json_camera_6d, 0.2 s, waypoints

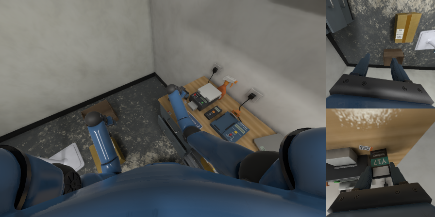R 180 -124 904, 55 0 83, -64 -65 42, 51. L -362 114 742, -12 28 95, -92 33 -21, 59. Base. Camera 765, 0 -54 -84
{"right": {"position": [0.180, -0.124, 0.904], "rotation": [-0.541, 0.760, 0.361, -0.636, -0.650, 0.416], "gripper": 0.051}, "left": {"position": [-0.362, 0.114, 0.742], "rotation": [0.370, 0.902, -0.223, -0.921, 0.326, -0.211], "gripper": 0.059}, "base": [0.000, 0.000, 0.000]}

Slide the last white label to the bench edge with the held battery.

{"right": {"position": [0.171, -0.117, 0.903], "rotation": [-0.547, 0.761, 0.349, -0.635, -0.649, 0.419], "gripper": 0.044}, "left": {"position": [-0.362, 0.113, 0.742], "rotation": [0.370, 0.902, -0.223, -0.921, 0.326, -0.211], "gripper": 0.059}, "base": [0.000, 0.000, 0.000]}
